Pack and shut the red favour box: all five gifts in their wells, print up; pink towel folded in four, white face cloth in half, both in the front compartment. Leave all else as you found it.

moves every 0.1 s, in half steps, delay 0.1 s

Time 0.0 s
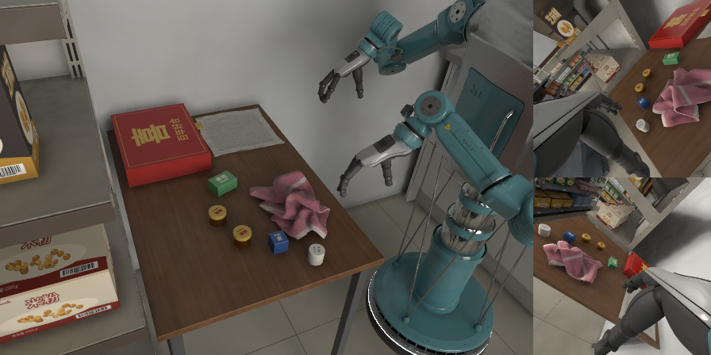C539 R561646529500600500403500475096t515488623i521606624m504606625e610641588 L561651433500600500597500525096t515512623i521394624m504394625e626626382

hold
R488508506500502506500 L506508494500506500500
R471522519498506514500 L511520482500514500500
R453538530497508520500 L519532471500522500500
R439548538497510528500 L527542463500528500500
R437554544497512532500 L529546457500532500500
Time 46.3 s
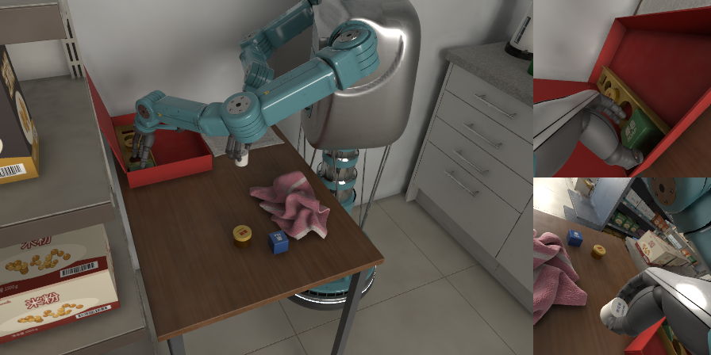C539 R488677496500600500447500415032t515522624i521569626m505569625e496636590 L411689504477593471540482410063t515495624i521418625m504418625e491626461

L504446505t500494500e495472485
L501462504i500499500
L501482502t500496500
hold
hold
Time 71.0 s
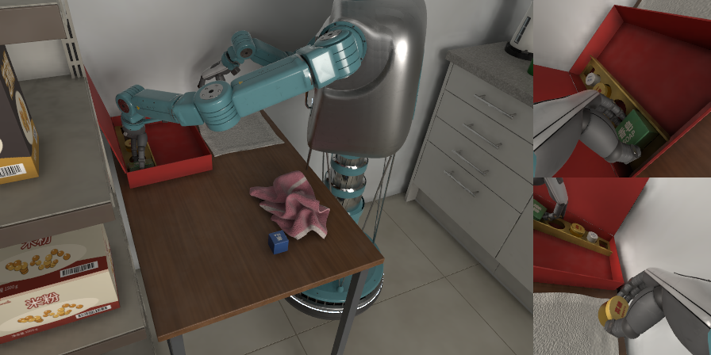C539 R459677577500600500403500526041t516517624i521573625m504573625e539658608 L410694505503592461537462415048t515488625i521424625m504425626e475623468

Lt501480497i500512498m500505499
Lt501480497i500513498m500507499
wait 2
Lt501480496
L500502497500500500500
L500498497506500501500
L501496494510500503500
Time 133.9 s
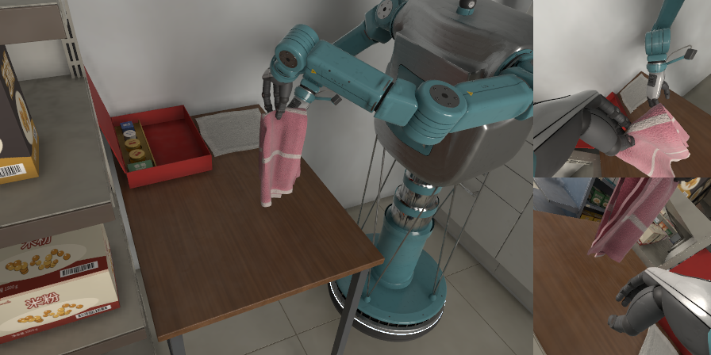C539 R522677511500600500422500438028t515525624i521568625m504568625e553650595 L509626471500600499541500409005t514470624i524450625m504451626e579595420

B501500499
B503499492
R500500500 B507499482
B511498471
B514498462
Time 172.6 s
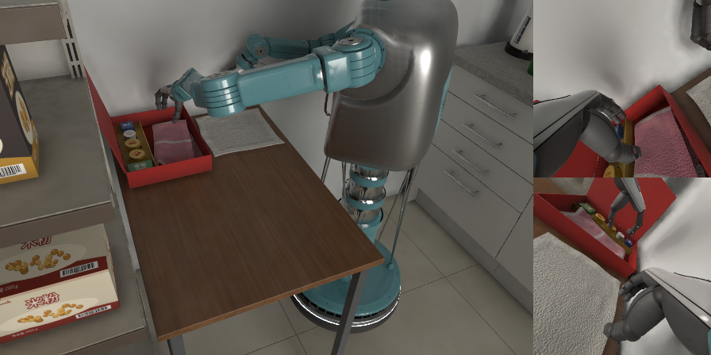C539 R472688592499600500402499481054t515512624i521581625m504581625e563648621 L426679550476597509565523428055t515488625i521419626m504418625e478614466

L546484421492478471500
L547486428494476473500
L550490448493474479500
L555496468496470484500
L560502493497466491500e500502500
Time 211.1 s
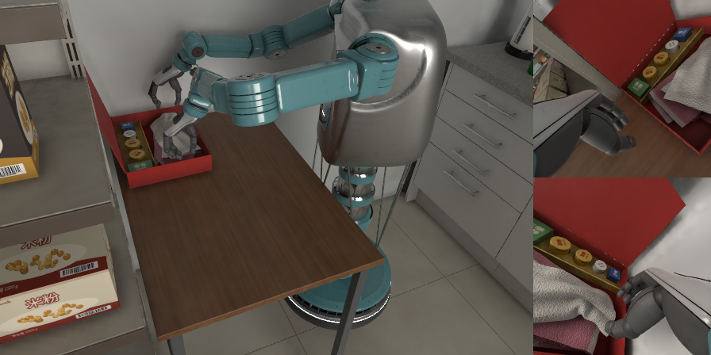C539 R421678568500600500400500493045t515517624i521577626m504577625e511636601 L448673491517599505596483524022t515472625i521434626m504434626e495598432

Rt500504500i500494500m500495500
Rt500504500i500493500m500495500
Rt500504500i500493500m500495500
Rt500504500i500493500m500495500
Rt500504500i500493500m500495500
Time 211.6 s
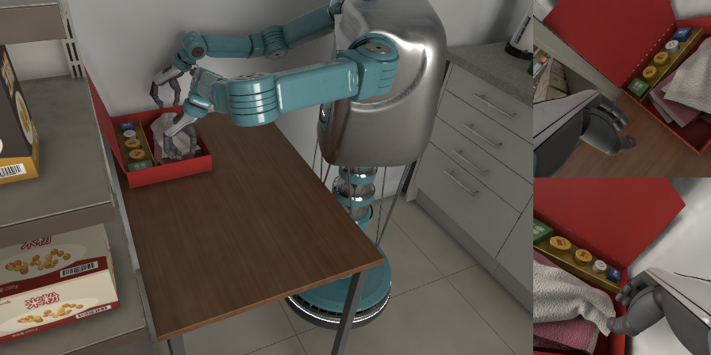C539 R421678568500600500400500493031t515522624i521567626m504569626e511636601 L448673491517599505596483524022t515472625i521434626m504434626e495598432

Rt500505500i500493500m500494500
Rt500505500i500493500m500494500
Rt500505500m500494500
Rt500505500m500494500
Rt500505500m500495500
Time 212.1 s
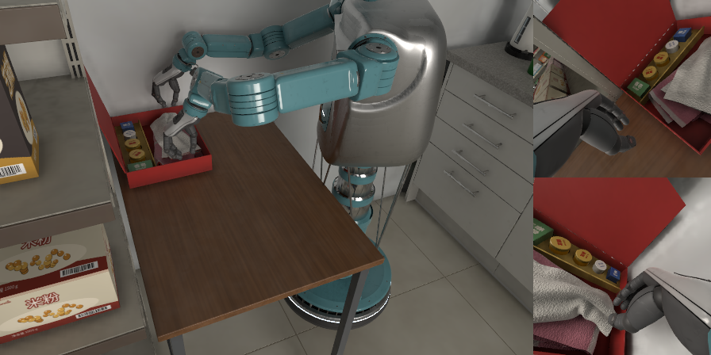C539 R421678568500600500400500493016t515529625i521558626m504561626e511636601 L448673491517599505596483524022t515472625i521434626m504434626e495598432

Rt500505500
Rt500505500
Rt500501499i500498499m500499499
Rt500505498i500496498m500498499
R499500498t499503500i500499500m500499500
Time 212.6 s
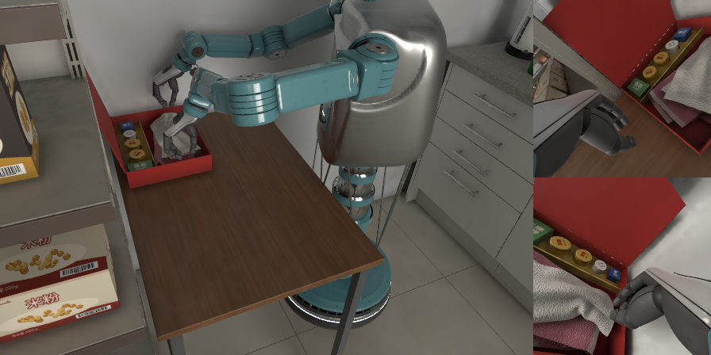C539 R421678568500600500400500493007t516535624i521556625m504556625e511636601 L448673491517599505596483524022t515472625i521434626m504434626e495598432

R499502487501496502500i500501500
R497504477501490502500
R498508470500488504500m500501500
R497506467500486504500
R496508465500486504500
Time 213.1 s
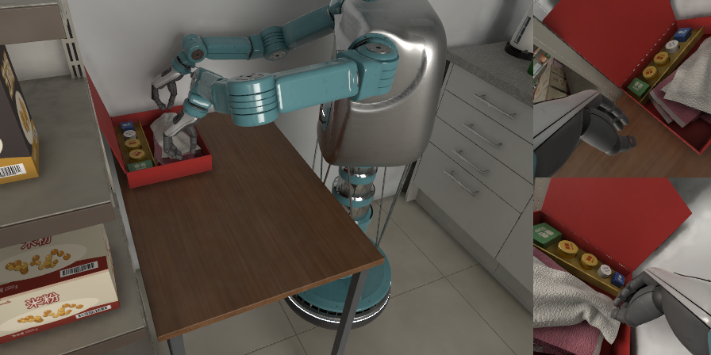C539 R421679563498600500401498486004t515538624i521556625m504556625e511636599 L448673491517599505596483524022t515472625i521434626m504434626e495598432

R497506467500488504500
R497508467499488503500
R498510470499490503500
R500512474
R503514477
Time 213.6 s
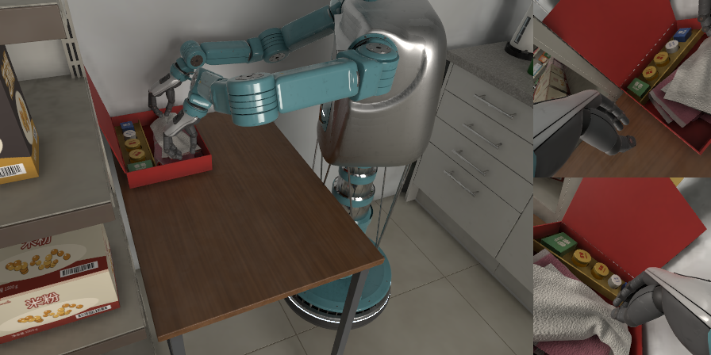C539 R420681554495600499403495476004t515538624i521556625m504557625e510636595 L448673491517599505596483524022t515472625i521434626m504434626e495598432

R502514480
R503516481
R505518487
R509520496
R512522502
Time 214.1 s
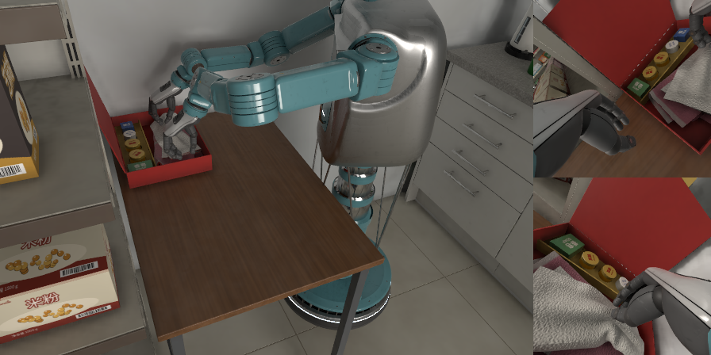C539 R421686550495600499403495476004t515538624i521556625m504557625e510637591 L448673491517599505596483524022t515472625i521434626m504434626e495598432

R512522503
R513518505
R513518505
R513516505
R513518505
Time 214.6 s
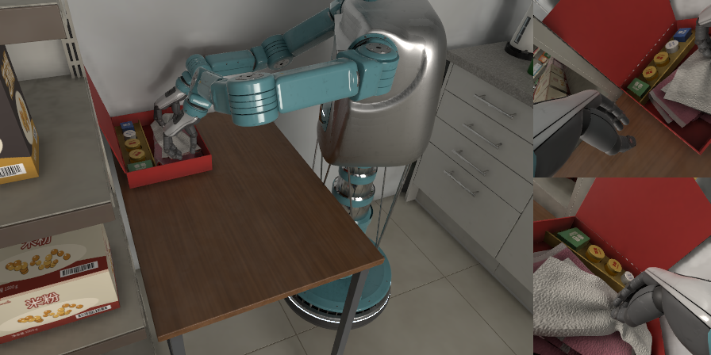C539 R424691551495600499403495476004t515538624i521556625m504557625e513641593 L448673491517599505596483524022t515472625i521434626m504434626e495598432

R513518505
R513518505
R512516503
R510514502t501499500m500499500
Ri500500501e501500508
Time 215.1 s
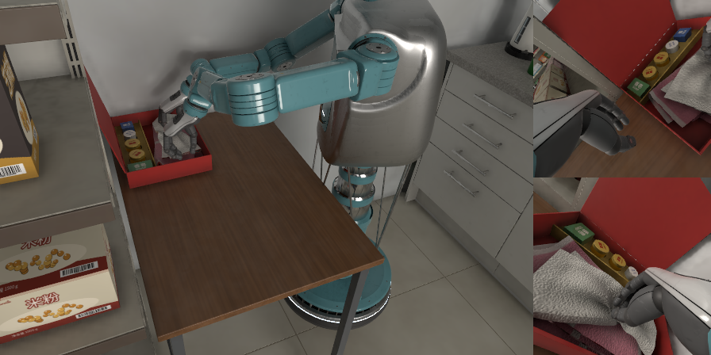C539 R427694552494600499403494476004t515538624i521556625m504558626e516644595 L448673491517599505596483524022t515472625i521434626m504434626e495598432

R505508502
Rm501497499
hold
Ri499499499
Rt500499500m500496499
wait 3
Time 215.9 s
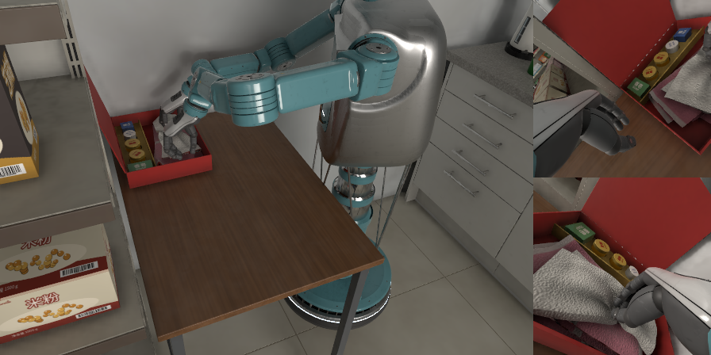C539 R427695552494600499403494476005t515537624i521557626m504557626e516644596 L448673491517599505596483524022t515472625i521434626m504434626e495598432

hold
Ri501499500
hold
Rt500499501
R500504500
R495500498i500499499m499496498
R492496497i500499499
R490490496
R488484497m500499500
R487476499t500501499
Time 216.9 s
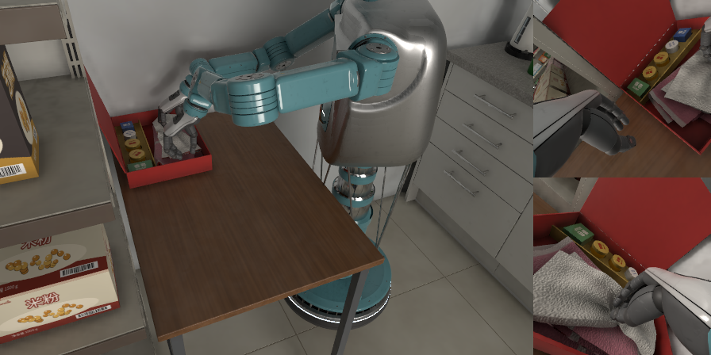C539 R426693551495600499403495476004t515536625i521555625m503554624e515643595 L448673491517599505596483524022t515472625i521434626m504434626e495598432

R489472500t500502499i500501501m501501501
R492470501500502500500m501503501
R499470507501504502500
R506470515499508503500
R512474519499510503500
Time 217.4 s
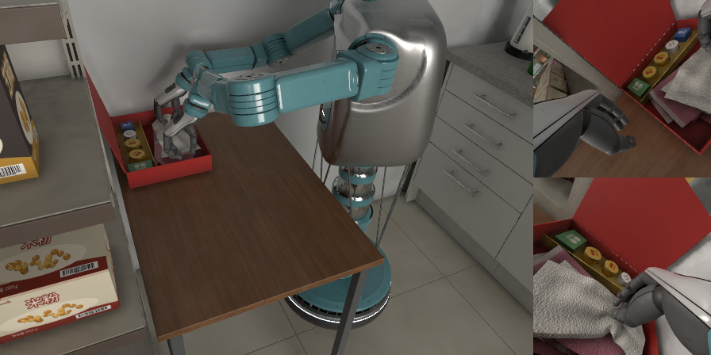C539 R424686552494600499403494477004t515537624i521556626m504556625e513640595 L448673491517599505596483524022t515472625i521434626m504434626e495598432

R514476518499510503500
R511484511499508503500
hold
hold
R500500500500502500500t500499500i500501500m500501500
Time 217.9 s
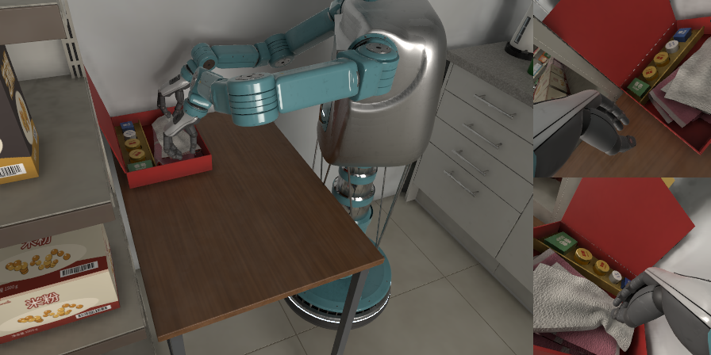C539 R426681555492600499402492485004t515537624i521556626m504556625e515642600 L448673491517599505596483524022t515472625i521434626m504434626e495598432

R500500500498510501500t500494500i500506500m500506500
R500502500496520500500t500488500i500512500m500512500
R501504502493528499500
R502504504494534500500
R503502503492536501500
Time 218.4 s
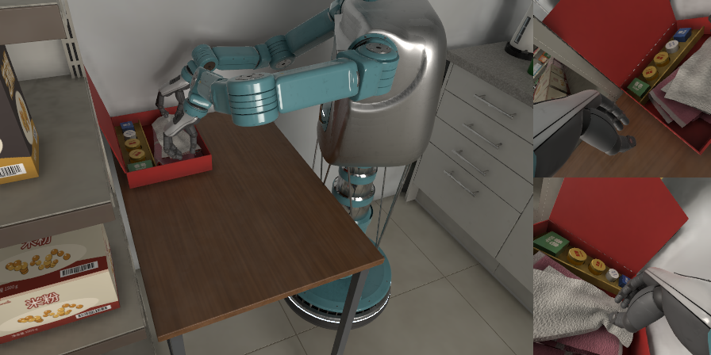C539 R426682555492600497400492498023t515528624i521566625m504566625e516643598 L448673491517599505596483524022t515472625i521434626m504434626e495598432

R503502501492536501500
R503504501492534501500
R502504504494534500500
R502502504494536500500
R503502501492536501500
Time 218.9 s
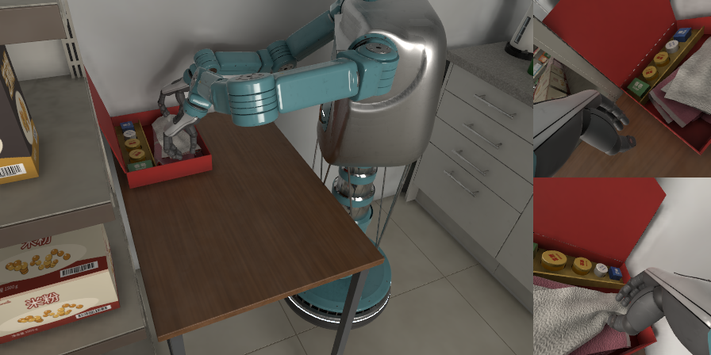C539 R427682556489599492405492530028t515525624i521568626m504568625e517646592 L448673491517599505596483524022t515472625i521434626m504434626e495598432

R503504501492534501500e496496480
R503504503493534499500e492488486
R502502504493536499500e488484488
R503502501492536501500e486484488
R503502501492536501500e487484490
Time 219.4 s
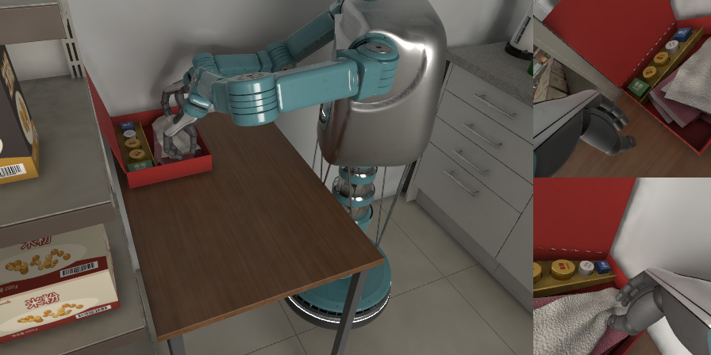C539 R427683557486598489420496559028t515525624i521568626m504568625e516644588 L448673491517599505596483524022t515472625i521434626m504434626e495598432

R503502501494534500500e486480488
R503506501494530500500e486480488
R501510502494526500500
R501520502496518500500e491488495
R500528500e492490501
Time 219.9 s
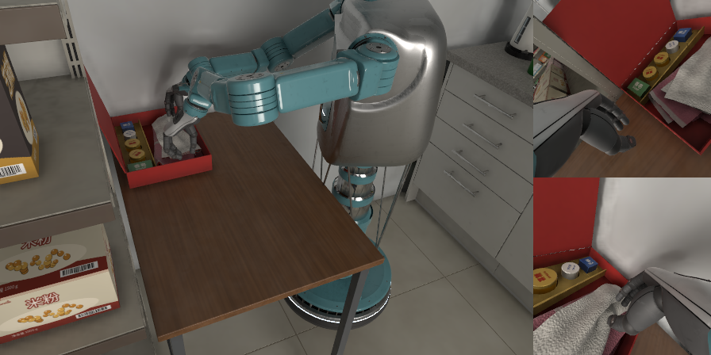C539 R428685557482598487440500580028t515525624i521568626m504568625e513640584 L448673491517599505596483524022t515472625i521434626m504434626e495598432

R501534502e495492504
R500534500e497494499
R500530500e497496499
R500526500e498498496
Re499500498
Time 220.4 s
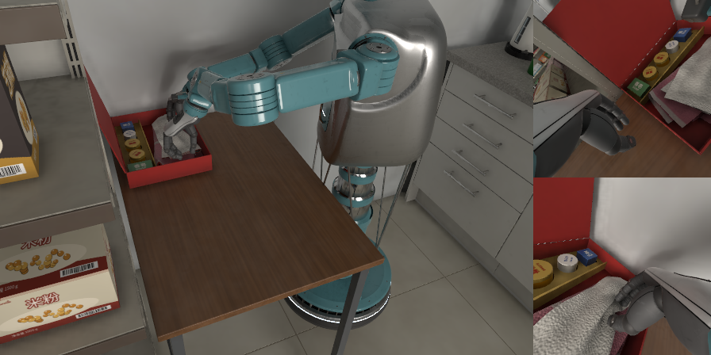C539 R428693557482597487443500582028t515525624i521568626m504568625e511638584 L448673491517599505596483524022t515472625i521434626m504434626e495598432

hold
R502502499
hold
R500502500
hold
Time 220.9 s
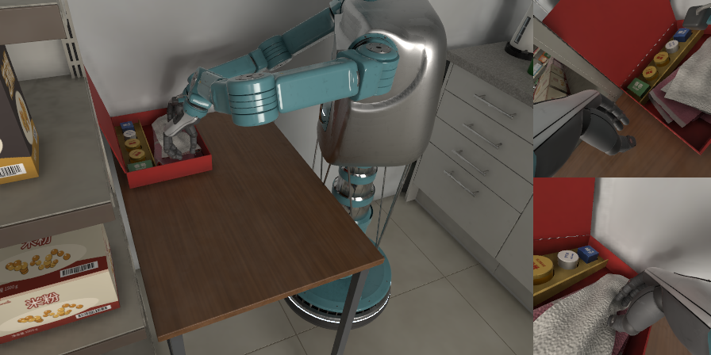C539 R428694557482597487443500582028t515525624i521568626m504568625e511638584 L448673491517599505596483524022t515472625i521434626m504434626e495598432

Rt500505500i500494500m500495500
hold
Rt500505500i500494500
Rt499504500i500494500m500495500
Rt499504500i500494500m500495500
Rt499504500i500493500m500495500
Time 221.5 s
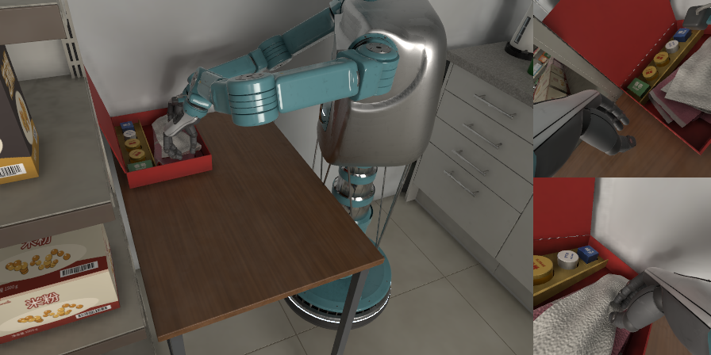C539 R428694557482597487443500582016t516531624i521561626m504562625e511638584 L448673491517599505596483524022t515472625i521434626m504434626e495598432

Rt500504500i500493499m500495500
Rt500504500i500492499m500495500
Rt500505500i500493499m500495500
Rt500505500i499494500m500494500
Rt500506500i499494499m500494500
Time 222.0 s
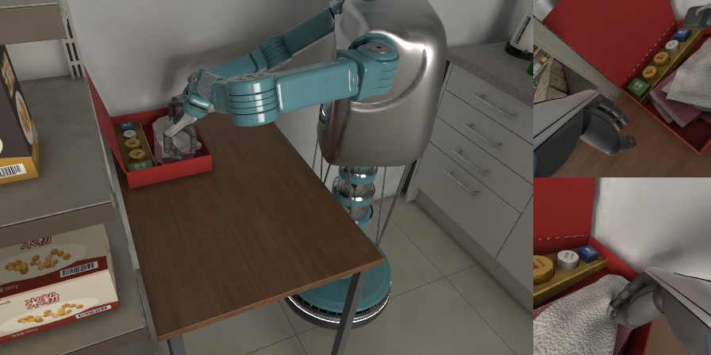C539 R428694557482597487443500582005t516535625i522553626m504556626e511638584 L448673491517599505596483524022t515472625i521434626m504434626e495598432

Rt499508499i499494498m500494499
Rt500504499m500493499
Rt500510497i499493498m500496498
Rt501517494i499488495m500495497
Rt502525491i498483493m500494495
Rt502526490i498483493m500493496
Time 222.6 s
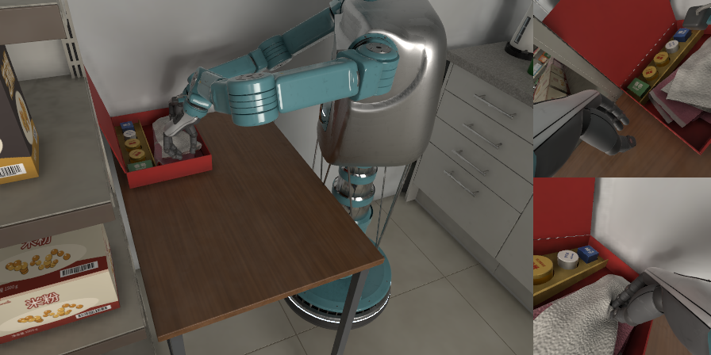C539 R428694557482597487443500582001t515536626i521552626m504551626e511638584 L448673491517599505596483524022t515472625i521434626m504434626e495598432

hold
hold
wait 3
Rt504515494
hold
Re507510491
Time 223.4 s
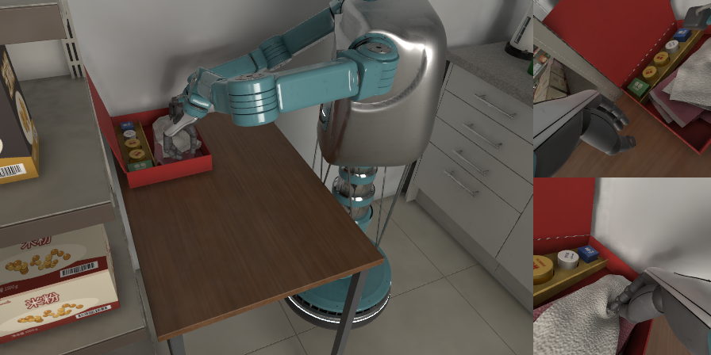C539 R428694557482597487443500582000t513546623i522547625m504547624e511638584 L448673491517599505596483524022t515472625i521434626m504434626e495598432

Rm501496498e514520481
Re516522476
Re516520476
Ri497487494e517518473
Re516516471
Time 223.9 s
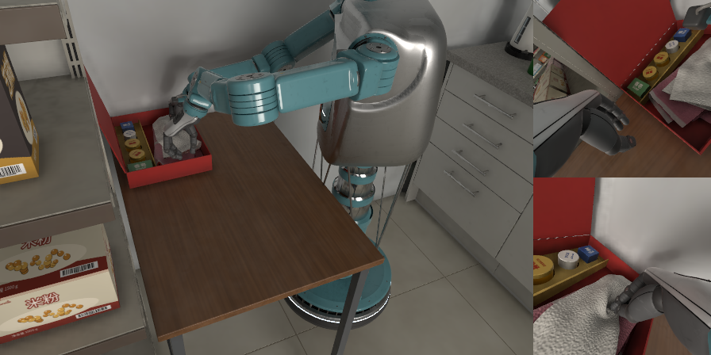C539 R428694557482597487443500582000t513546623i523547625m504548624e514642580 L448673491517599505596483524022t515472625i521434626m504434626e495598432

Re516514471
hold
Rm501494497
hold
hold
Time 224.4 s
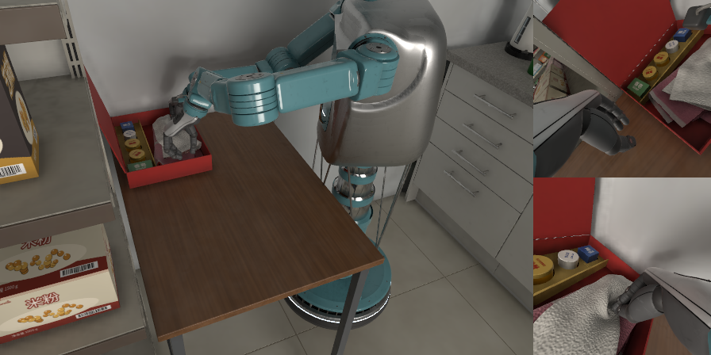C539 R428694557482597487443500582000t512546623i520547625m504549625e517645575 L448673491517599505596483524022t515472625i521434626m504434626e495598432

Ri500487494m501494497
Rt504507497i500495497m500499498
Rt504495500i501506500m500508500
Rt504488502i502511501m500506499
Rt504486502i501512501m500508501
Rt504486502m500506500
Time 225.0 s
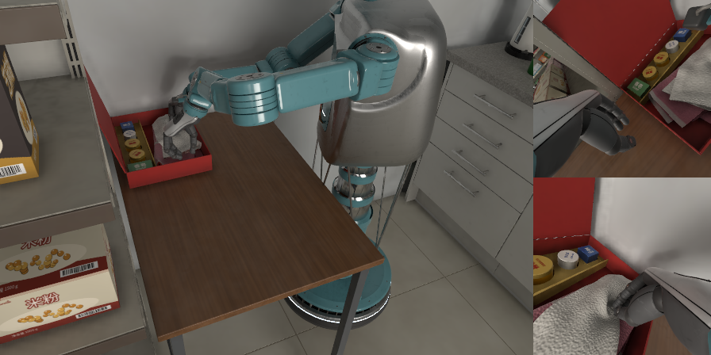C539 R428694557482597487443500582000t514540623i520555625m504555624e517645575 L448673491517599505596483524022t515472625i521434626m504434626e495598432

Rt502491501i501504500m500504501
Rt501494501
R500498500i500499500
R500492500
R501486502t499500500
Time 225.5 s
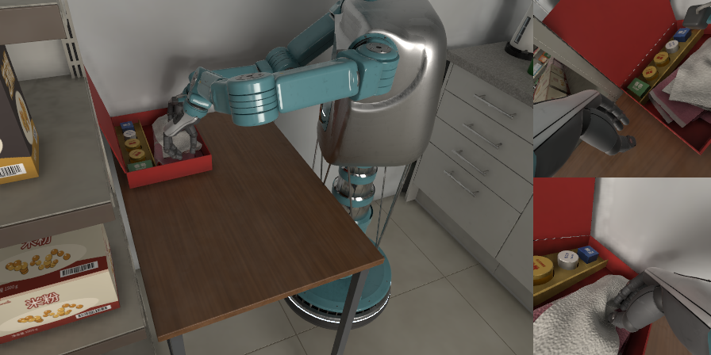C539 R428694557482597487443500582017t517529625i521561626m504560625e517645575 L448673491517599505596483524022t515472625i521434626m504434626e495598432

R502478504t499501500e495498513
R499470507t499504500e492494521
R498464512e488492527
R500464515e488494533
R499466518502494499500e490492537
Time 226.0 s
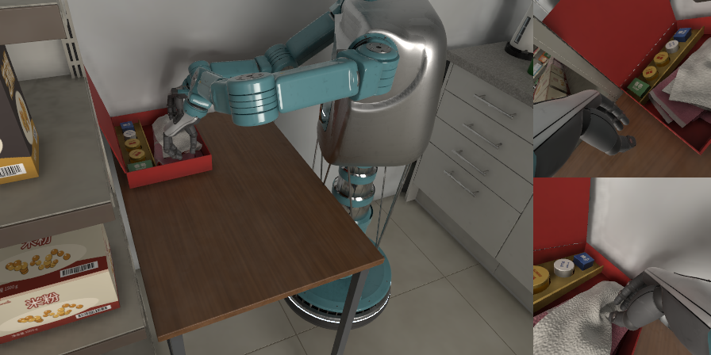C539 R428687559481597487443500582013t516532625i521560626m504560625e516644579 L448673491517599505596483524022t515472625i521434626m504434626e495598432

R497474519504486498500e491492541
R497482514505476496500e493494544
R498492512507470495500e497498540
R498496512507466495500
R498498510507462495500
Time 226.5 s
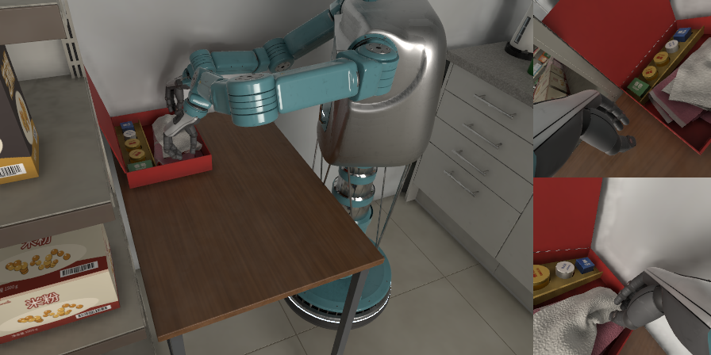C539 R428682563486598489429498570013t516533625i521560626m504560626e514642590 L448673491517598505596483524022t515472625i521434626m504434626e495598432

R498498510507462495500
R498498510507462497500
R496498510507462497500
R498500512508464494500
R498498510508464494500
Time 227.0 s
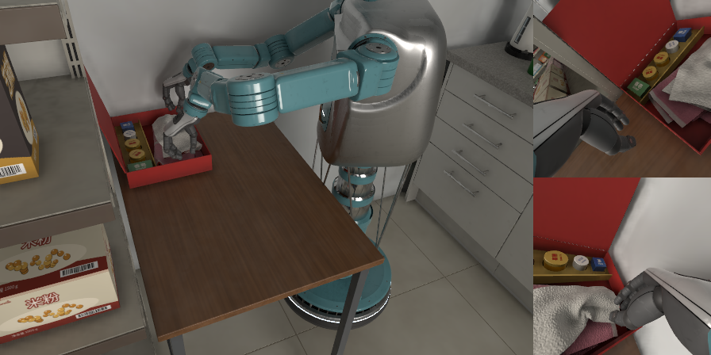C539 R427681566494600492409497541013t516533625i521560626m504560625e515642598 L448673491517599505596483524022t515472625i521434626m504434626e495598432

R498496510507462497500
R498496510507462497500
R498498510507466495500
R499500509505470496500
R500500506506478498500
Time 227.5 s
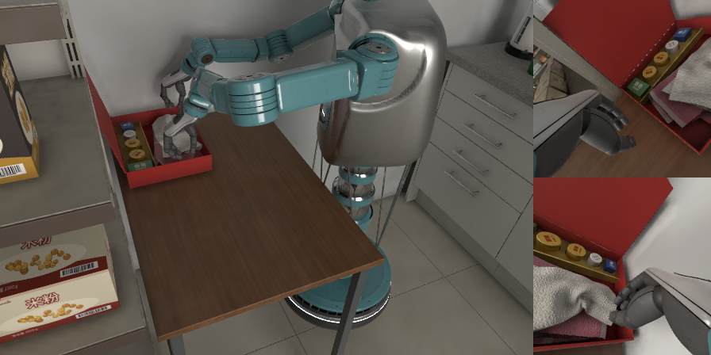C539 R427681569499600498400499510013t516533625i521560626m504560626e515640604 L448673491517599505596483524022t515472625i521434626m504434626e495598432

R499500503502488499500
hold
R500500500500500500500
hold
R500500500t499503500i500498500m500498500 Lt500498500i500502500m500502500
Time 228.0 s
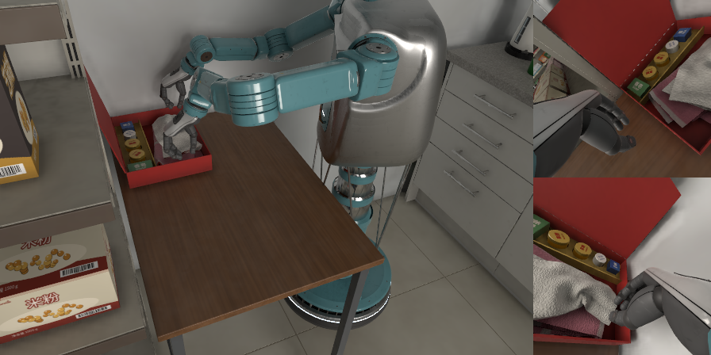C539 R427681569500600500400500502013t516533625i521560626m504560626e514639606 L448673491517599505596483524022t515472625i521434626m504434626e495598432

R500500500500498500500t500504499m500499500 L498502512500508500500t500494500i500506500m500506500
R497502499t500509497i500494498m500497499 L498502525501520502500t500494500
R497504499499496503500t500502500i500498500m500499500 L498504536502530504500t500494500i500506500m500506500
R497504499499494503500t500506498i500496498m500497499 L498506542502536506500t500498499i500502499m500501499
R497504499501494502500t501510497i500494498m500496499 L498506546502538506500t500492498i499505499m500503499
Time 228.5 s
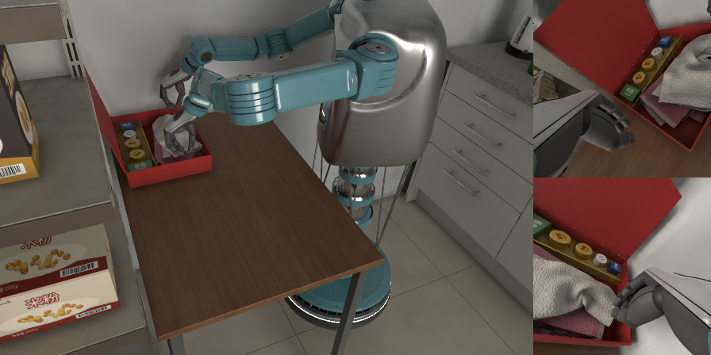C539 R427681569499600500400499499004t515538624i521556625m504558625e515640606 L448674497516599503598484508009t515465625i521441626m504441626e495599434

R497504499502494504500t500499500i500501500m501500500 L496504547502538506500t500499500i500501500m500501500
R497504497500494504500t500501500i500499500m500499500 L496504547502538506500t500493498i500505499m500503499e491498519
R497504499499496503500t500494502i500503501m500501501 L496506547502538506500t501489496i500508497m500505498e491498519
R497504499499496503500t500496501i500501501 L496506547502538506500t500501500i500499500m500501500e493502518
R497504499499494503500i500502501 L497506545502538506500t500498500i500501500m500501500e493504518
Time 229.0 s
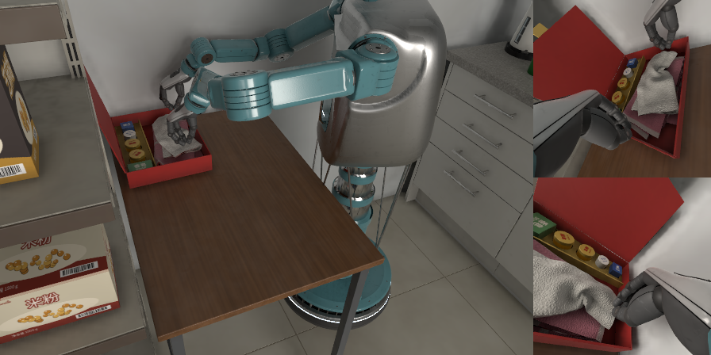C539 R426682569496600500400496495001t515540624i521555625m504556625e515640606 L446675509511599500596489473000t515457622i521447624m504445624e492600438

R497504499501494502500 L498504546503538507500t500502501i500499501m500498501e492502521
R497504499501494502500 L497504545503538507500t501497500i500502500m500500499
R497504497499494503500 L496504547502538506500t500504502i500498501m500499501
R497504499499494503500 L497506545502538506500
R497504499500496504500 L498506546502538506500t500504501
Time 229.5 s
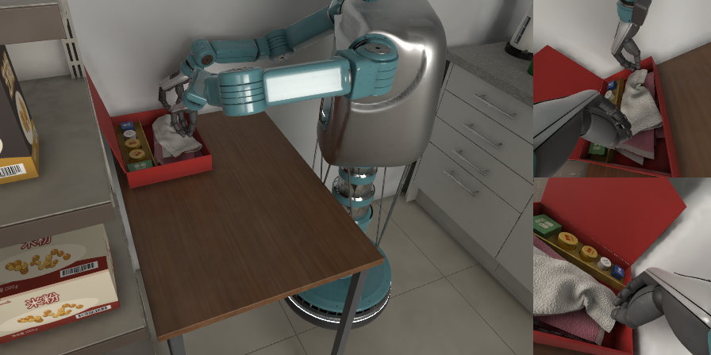C539 R425683568494600499401494489005t515537624i521556625m504556625e515641607 L445677521505600499581495442000t515460624i521445625m504444625e490600444

R497504499502496504500 L497506545502538506500t500502500
R497506499501494502500 L497508545502536506500
R497508499499494503500 L497514545502532506500
R497514499 L496528543502522504500
R497522499e499498498 L497542540501512502500e495526545
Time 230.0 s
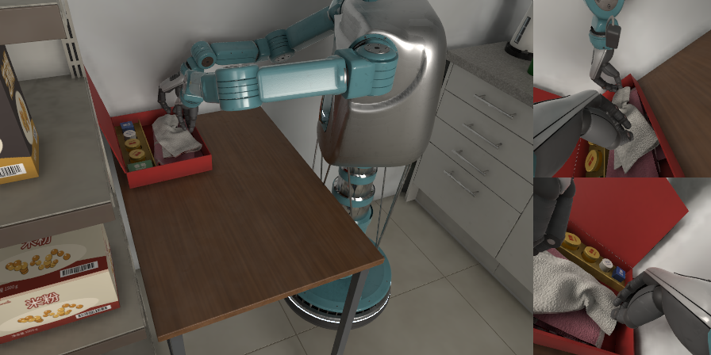C539 R424685568491600499402491485005t515537624i521556625m504556625e516641607 L444680533500600500559500419004t515463624i521444626m504443625e488603453

R497528499 L499550533e497528545
R498530501 L499548524
R500532500 L499546513
R499530498 L500542504
R499528498 L501536502
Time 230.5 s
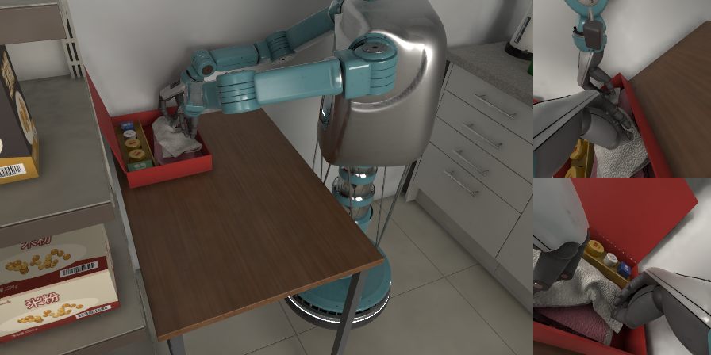C539 R423692568491600499402491485005t515537624i521556625m504556625e516642606 L444692540500600500556500417004t515463624i521444626m504443625e487610462

R502526499 L500530500
R503518501 L500520500
hold
R500506500
Rt500500501i500499500 L499504498
R500504500
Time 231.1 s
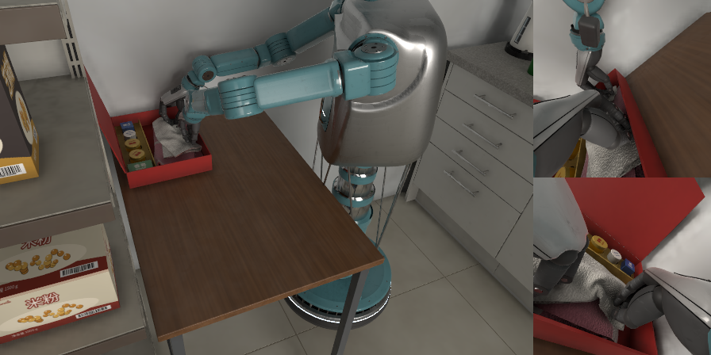C539 R424696568491600499402491485005t515537624i521557625m504556625e517643604 L444697540499600500556500417003t515463624i521445625m504444625e488615464

Li500498500
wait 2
Li500497501
L500504496
L502502490
L505502485
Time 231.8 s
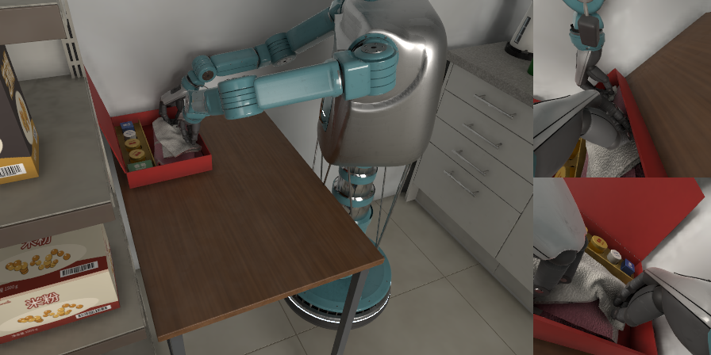C539 R423696568491600499402491485004t515537625i521556626m504556625e517643604 L444697540499600500556500417004t515462624i521444625m504443625e488615464

Rt501500500 L505502481
Rt501501499m500501500 L507502480i500498501
L508502479m500501499
L506502478
L506502478t499501500m500502499
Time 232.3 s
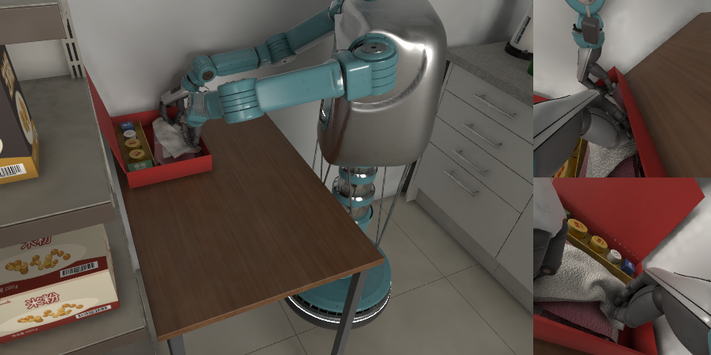C539 R423696568491600499402491485004t515538624i521556626m504557625e517643604 L446697535499600500556500417005t515462624i521442626m504443625e488614459

L506502478i500501500
Ri500499499 L507502480
L507502480i500502499e500492485
Rt501500500 L507502480
Rt500499500 L507502482i500502499m500501500
